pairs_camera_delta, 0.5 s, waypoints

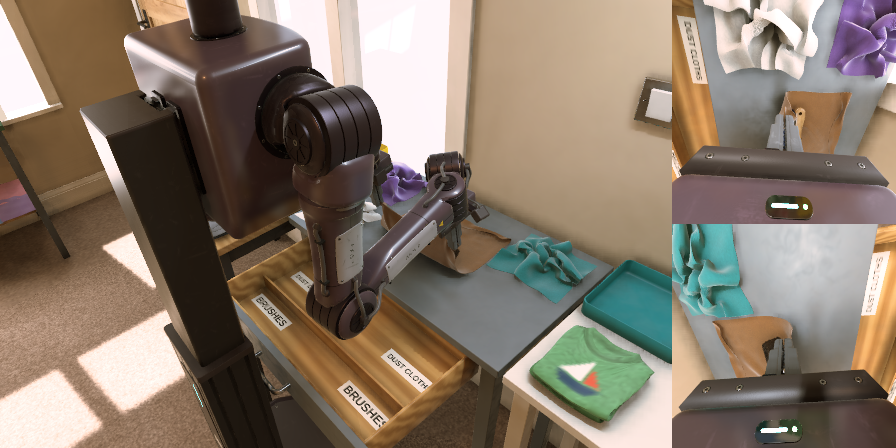R 263 40 1084, 25 70 67, -75 58 -32, 2. L 106 -62 1247, 26 70 67, 75 -58 32, 2. Base. Camera 1613, -10 -80 -59

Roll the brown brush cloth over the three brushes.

R: position x=-24 y=+33 z=-2 rotation rx=+0.1 ry=+0.2 rz=-0.3 grip=+2 | L: position x=-25 y=+33 z=-2 rotation rx=+0.0 ry=+0.1 rz=+0.0 grip=+2 | base forward=+0 left=+0 turn_left=+0.0
